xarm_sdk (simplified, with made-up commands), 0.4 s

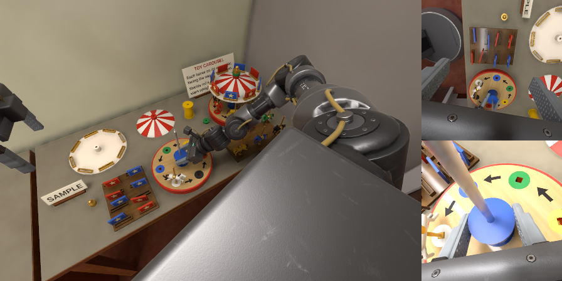R 495 -263 85, 56 48 -67, 65 -76 -1, 55. L 551 54 423, 0 0 -100, 91 -41 0, 110. Base. Camera 103 -53 758, 43 -43 -80, -71 -71 0
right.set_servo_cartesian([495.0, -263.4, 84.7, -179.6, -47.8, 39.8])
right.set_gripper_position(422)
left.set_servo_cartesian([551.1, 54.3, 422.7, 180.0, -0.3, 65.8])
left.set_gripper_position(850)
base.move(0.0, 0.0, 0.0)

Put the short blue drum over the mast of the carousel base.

right.set_servo_cartesian([495.3, -263.6, 78.9, -179.6, -47.7, 39.9])
right.set_gripper_position(615)
left.set_servo_cartesian([550.8, 54.6, 422.7, 180.0, -0.2, 65.8])
base.move(-0.2, 0.0, 0.0)
